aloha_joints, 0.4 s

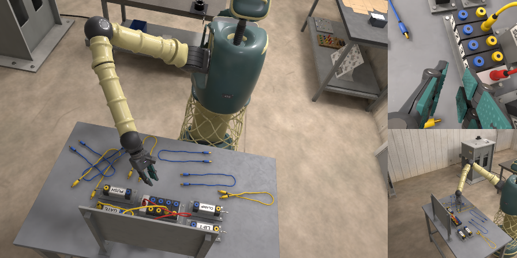R joints 146 52 14 113 -48 -31 143, 709 -347 124, 28 39 -87, 81 -58 0, 24. Torso joints 641. Base. Camera 1301 -244 1299, -61 5 -79, -6 99 11
[2.554, 0.914, 0.246, 1.977, -0.829, -0.544, 2.500, 0.22, 0.641, 0.000, 0.000, 0.000]

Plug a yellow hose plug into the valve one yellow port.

[2.731, 0.854, -0.152, 2.183, -0.700, 0.093, 2.644, 0.22, 0.640, 0.000, 0.000, 0.001]
